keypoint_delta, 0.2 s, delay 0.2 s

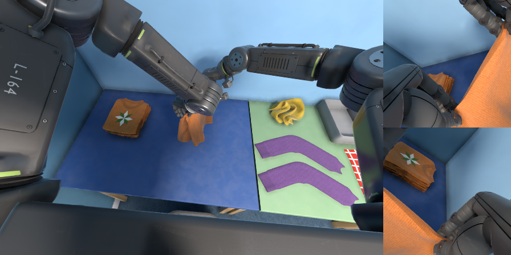R 58 458 469, -3 100 2, -86 -4 50, 2, tips 12 28 105, 18 43 106, 3 43 107, -11 40 103, -23 40 92. L -17 458 357, -3 100 2, 57 4 -82, 1, tips 14 -29 105, 19 -42 106, 4 -43 106, -11 -39 102, -23 -40 92. Base. Head 4 57. Camera 1496, 0 84 54, 100 0 0

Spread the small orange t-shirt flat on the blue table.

R508492486492500505504499507t507540477i497477487m502486492r501499499l500500500 L483492507493500507505500504t505460476i496524487m500513493r500501499l500500500 B500500500
